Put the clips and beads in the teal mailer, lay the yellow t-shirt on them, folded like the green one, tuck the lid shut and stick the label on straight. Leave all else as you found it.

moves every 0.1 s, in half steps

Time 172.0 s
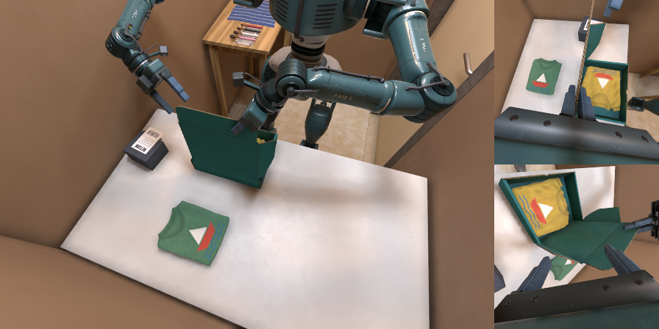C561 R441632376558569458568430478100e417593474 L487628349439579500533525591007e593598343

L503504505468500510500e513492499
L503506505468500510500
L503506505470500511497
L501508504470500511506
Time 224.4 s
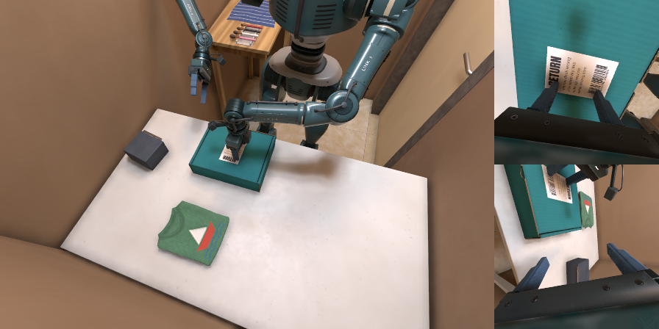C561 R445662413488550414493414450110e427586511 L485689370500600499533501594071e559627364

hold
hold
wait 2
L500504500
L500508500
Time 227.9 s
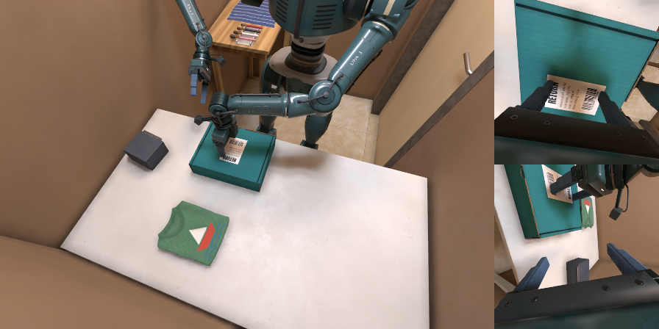C561 R445662413488550414493414450110e427586512 L474685373499600498533502594088e548624371

L530452495500500506500
L541458492501500511500
L550468492501500511505
L553474493501500511500
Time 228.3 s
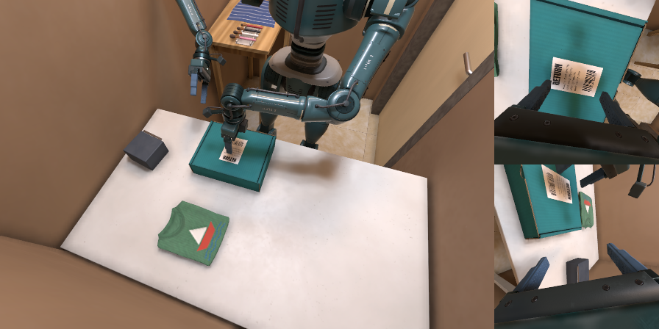C561 R446662413488550414493414450110e427586512 L483676372492600498533504594093e560625362

L551472494503502511503
L551474493503502511500
L551474493504500509504
L555472494503500511500
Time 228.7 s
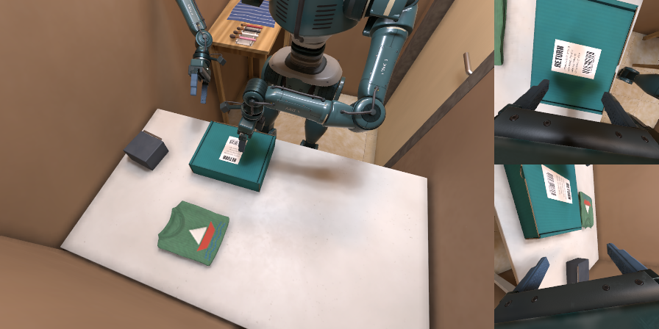C561 R446662413488550414493414450110e427586511 L494670371484599500533505594100e575626356

L558472492503500513500
L558476492503500511500e577494483
L555478494501502511505
L555478495501502511500
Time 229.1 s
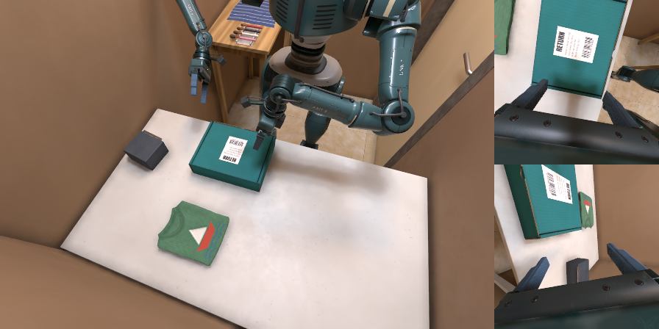C561 R446662413488550414493414450110e427586512 L505665370475597502533507594104e592625352

L555480495503500511500
L555480495503500511500
L555480495503500511505
L555480495501500511500
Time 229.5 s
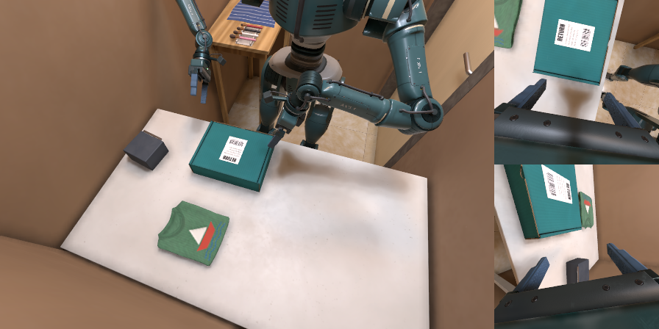C561 R446662413488550414493414450110e427586512 L517660369467594503533508594109e609624353

L551482494502500509500
L532488498
hold
L500500500500500500500
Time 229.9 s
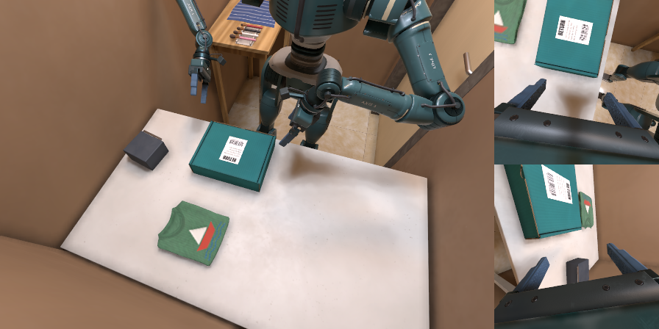C561 R446662413488550414493413450110e427586512 L526657368462592504532509594110e619622354

hold
hold
hold
hold
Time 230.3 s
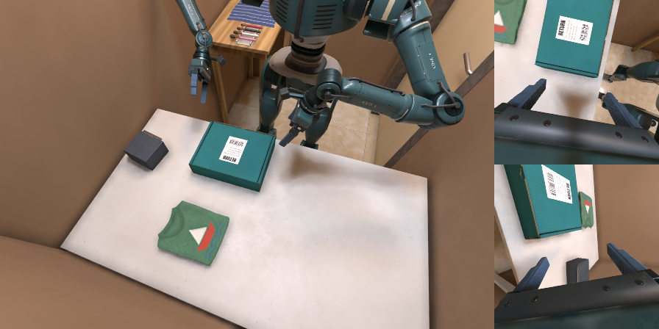C561 R446662413488550414493414450110e427586512 L526657368462592504532509594110e619622354

hold
hold
hold
hold
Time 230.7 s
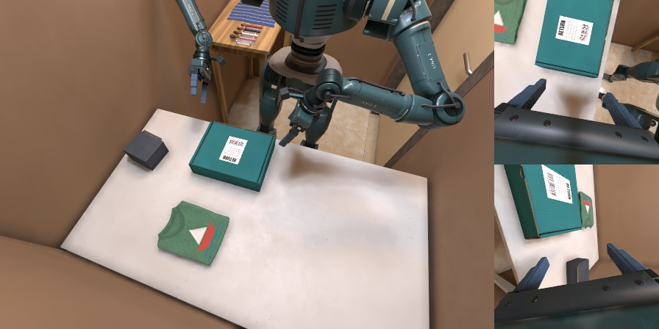C561 R446662413488550414493414450110e427586512 L526657368462592504532509594110e619622354

hold
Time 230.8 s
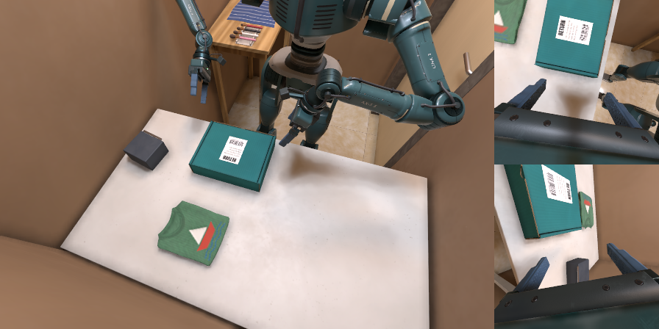C561 R446662413488550414493414450110e427586512 L526657368462592504532509594110e619622354

hold
hold
hold
hold
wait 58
done
